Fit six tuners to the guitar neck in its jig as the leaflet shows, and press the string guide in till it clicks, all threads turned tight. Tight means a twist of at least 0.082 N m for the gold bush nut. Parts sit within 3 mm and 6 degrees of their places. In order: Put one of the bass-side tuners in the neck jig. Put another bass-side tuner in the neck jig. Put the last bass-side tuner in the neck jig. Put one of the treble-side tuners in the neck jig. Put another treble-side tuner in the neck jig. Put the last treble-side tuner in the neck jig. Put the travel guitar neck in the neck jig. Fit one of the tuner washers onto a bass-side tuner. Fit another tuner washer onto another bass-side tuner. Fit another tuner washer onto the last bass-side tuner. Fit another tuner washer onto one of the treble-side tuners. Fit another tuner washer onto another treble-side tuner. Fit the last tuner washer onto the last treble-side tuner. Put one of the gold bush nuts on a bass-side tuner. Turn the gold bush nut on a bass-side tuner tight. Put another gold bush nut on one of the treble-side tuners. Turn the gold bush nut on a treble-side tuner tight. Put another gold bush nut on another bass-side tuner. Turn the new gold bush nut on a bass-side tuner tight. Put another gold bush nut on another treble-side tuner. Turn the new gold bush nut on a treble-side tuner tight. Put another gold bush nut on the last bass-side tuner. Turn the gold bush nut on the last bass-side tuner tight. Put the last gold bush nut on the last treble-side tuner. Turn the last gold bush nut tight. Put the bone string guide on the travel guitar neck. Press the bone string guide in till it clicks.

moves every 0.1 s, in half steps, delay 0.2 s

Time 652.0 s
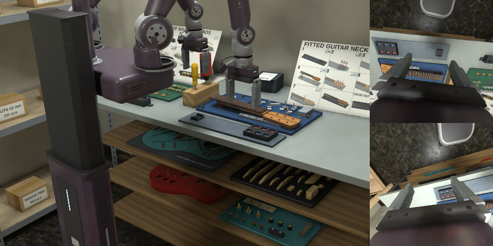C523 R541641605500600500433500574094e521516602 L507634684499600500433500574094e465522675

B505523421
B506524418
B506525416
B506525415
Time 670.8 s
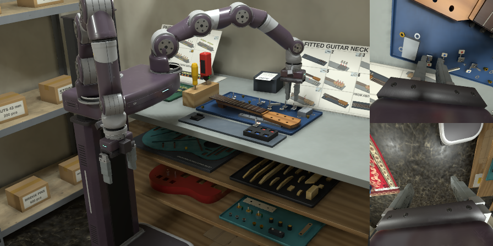C523 R443677559500600500560500580094e436552578 L608682720499600499414499551026e551588713

hold
hold
hold
hold
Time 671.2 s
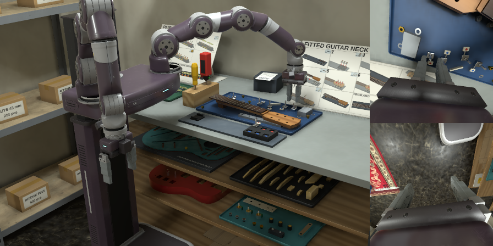C523 R443677559500600500560500580094e436552578 L609683721499600500414500551026e551589713

L499496498
hold
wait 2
L497516499
L499534498502502499500
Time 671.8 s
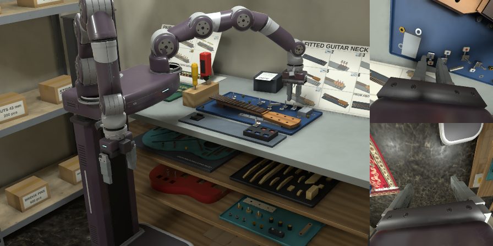C523 R443677559500600500560500580094e436552578 L609683721499600500414500551026e551589713

L499536498502504499500
L500526500
L498520501
L498518501
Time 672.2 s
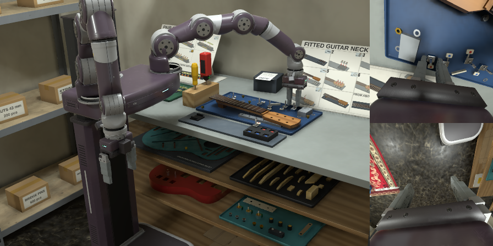C523 R443677559500600500560500580094e436552578 L610689720500600500415499553026e552594712

L497512499
hold
hold
L498496501499500498487
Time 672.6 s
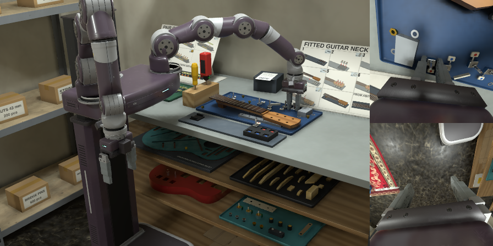C523 R443677559500600500560500580094e436552578 L610693720500600500415499553026e553597713

hold
hold
hold
hold
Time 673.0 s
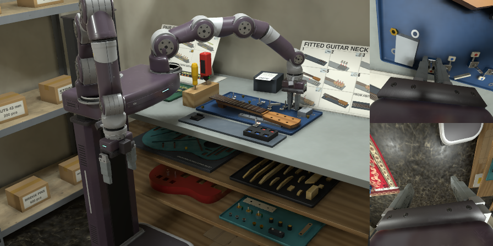C523 R443677559500600500560500580094e436552578 L610693720500600500415500553020e552596713

L497498499500500500504
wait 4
L494472494
L489448481
L472434454501502497500
L459436427501506497500
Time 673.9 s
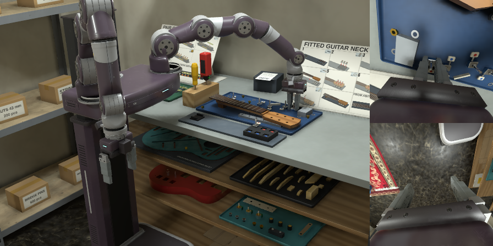C523 R443677559500600500560500580094e436552578 L609689720501600500415501553020e551591712

L450448409501506497500
L445464400501506497500
L442482395501506497500
L440494391499506498500
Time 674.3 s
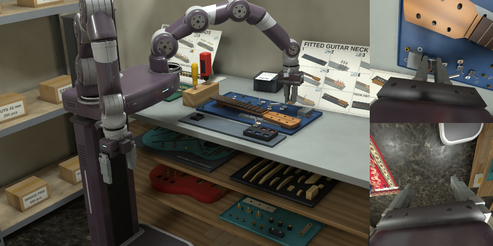C523 R443677559500600500560500580094e436552578 L601678703504600501417503556020e545573701

L440498391498508497500
L440498391500508496500
L441498393500506496500
L444500398501506497500
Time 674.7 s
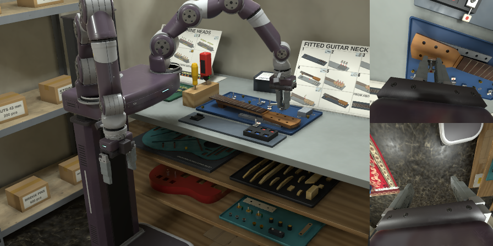C523 R443677559500600500560500580094e436552578 L588677680507600502420505560020e538566687

L454500415499506498500
L464504435499504498500
L476514460
L488524479
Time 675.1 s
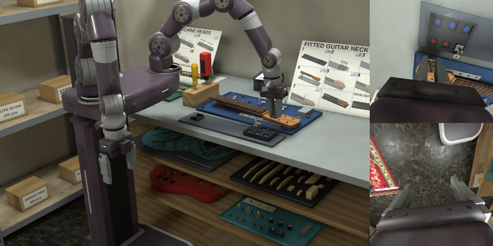C523 R443677559500600500560500580094e436552578 L578677661510599502423506563020e532564676

L496528493
L498528501
L498516501499502498500
hold
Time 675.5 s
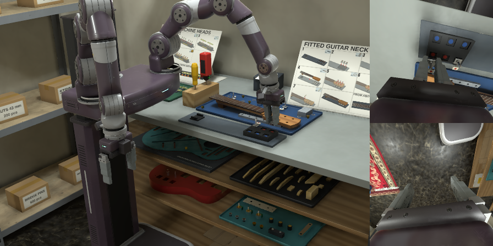C523 R443677559500600500560500580094e436552578 L575682657510599502423506564020e534568673

L498498501
hold
hold
hold
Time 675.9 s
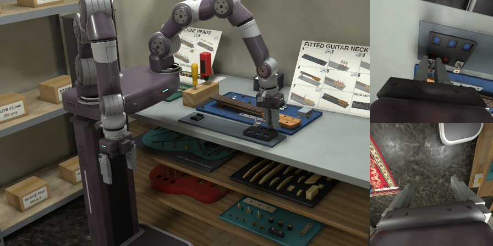C523 R443677559500600500560500580094e436552578 L575684656511599502424507564020e534569673

L499498503
L500498504
hold
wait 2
L497512499
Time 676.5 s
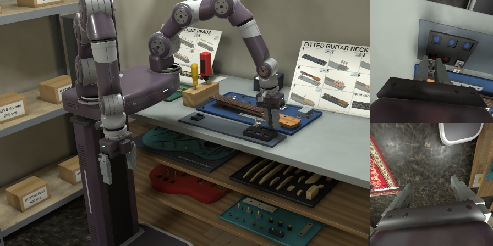C523 R443677559500600500560500580094e436552578 L576684657511599502424507564020e534569673

L496522498
L493516497
L490504499
L492502502499498503500
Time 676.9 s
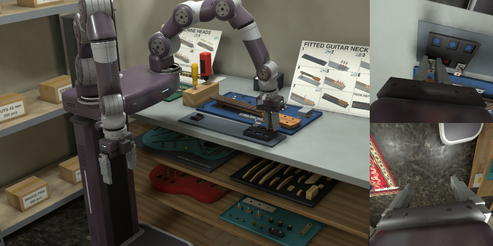C523 R443677559500600500560500580094e436552578 L575687656511599502424507564020e535571672

L497502502500498507500
L499502503499500514500
L501502502499500517500
L501500502
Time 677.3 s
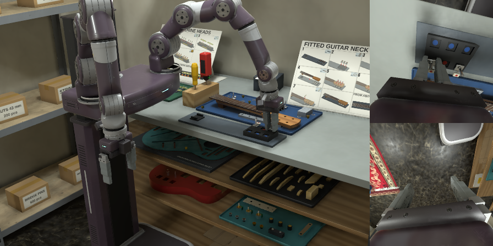C523 R443677559500600500560500580094e436552578 L575687656505600502423503564020e536572673

L501498502499500503500
hold
hold
L498498501500500500510
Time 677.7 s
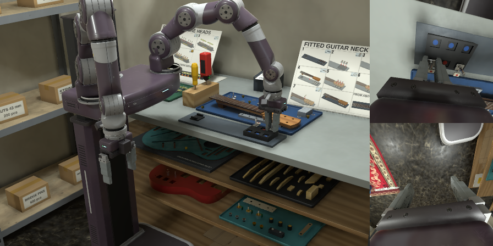C523 R443677559500600500560500580094e436552578 L575688656500600501423499564020e538574673

L498498501500500500506
hold
hold
hold
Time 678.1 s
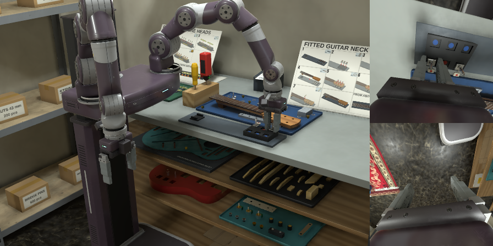C523 R443677559500600500560500580094e436552578 L575687656500600501423499564026e537574673

hold
L499496503
L499476503
L498454501
L498450501
L498462501
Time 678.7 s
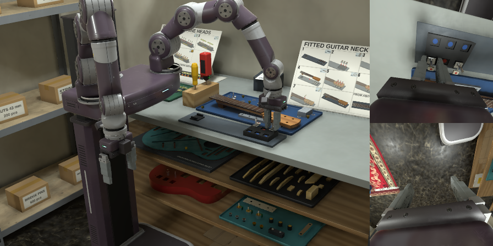C523 R443677559500600500560500580094e436552578 L575683656500600501423499564026e536570674

L498478501
hold
hold
hold
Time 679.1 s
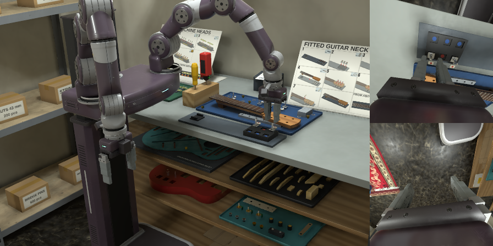C523 R443677559500600500560500580094e436552578 L575677656500600501423499564026e534566675

L503498533500498500500
L508498568500494500500
L512500598499488498500
L514500617500486500500
